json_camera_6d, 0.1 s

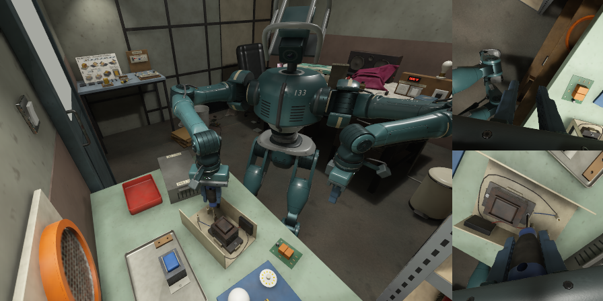R -45 152 665, 4 83 56, -99 -3 13, 32. L 339 141 648, 4 82 57, -68 44 -59, 26. Base. Camera 662, -3 -83 -56
{"right": {"position": [-0.045, 0.152, 0.665], "rotation": [-0.123, 0.557, -0.821, -0.992, -0.034, 0.125], "gripper": 0.032}, "left": {"position": [0.339, 0.141, 0.648], "rotation": [0.737, 0.361, -0.572, -0.675, 0.436, -0.595], "gripper": 0.026}, "base": [0.000, 0.000, 0.000]}

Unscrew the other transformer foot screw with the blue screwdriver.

{"right": {"position": [-0.046, 0.155, 0.667], "rotation": [-0.119, 0.558, -0.821, -0.992, -0.034, 0.121], "gripper": 0.000}, "left": {"position": [0.339, 0.142, 0.648], "rotation": [0.737, 0.361, -0.572, -0.675, 0.437, -0.594], "gripper": 0.026}, "base": [0.000, 0.000, 0.000]}
